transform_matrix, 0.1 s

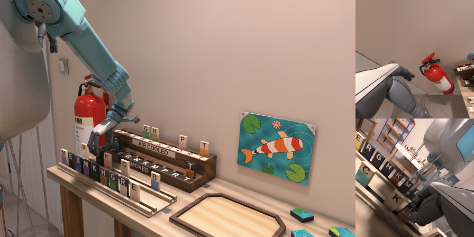R 341 -234 62, -17 12 -98, -81 55 21, 9, tips 16 34 124, 21 58 126, 4 58 125. L 410 -20 442, 0 0 -100, -100 0 0, 96, tips 15 12 123, 21 -106 124, 4 -106 125. Base. Camera -699 -619 489, 96 8 -26, 9 -100 3
right matrix: -0.563 -0.808 -0.174 0.341 -0.826 0.551 0.116 -0.234 0.002 0.209 -0.978 0.062; gripper: 0.009; thumb: 0.016 0.034 0.124; index: 0.021 0.058 0.126; middle: 0.004 0.058 0.125
left matrix: 0.000 -1.000 0.000 0.410 -1.000 0.000 0.000 -0.020 0.000 0.000 -1.000 0.442; gripper: 0.096; thumb: 0.015 0.012 0.123; index: 0.021 -0.106 0.124; middle: 0.004 -0.106 0.125
base: 0.000 0.000 0.000

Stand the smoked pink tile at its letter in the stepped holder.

right matrix: -0.563 -0.808 -0.170 0.341 -0.826 0.552 0.114 -0.235 0.002 0.205 -0.979 0.058; gripper: 0.002; thumb: 0.016 0.035 0.124; index: 0.021 0.053 0.126; middle: 0.004 0.053 0.125
left matrix: 0.000 -1.000 -0.001 0.409 -1.000 0.000 -0.001 -0.020 0.001 0.001 -1.000 0.442
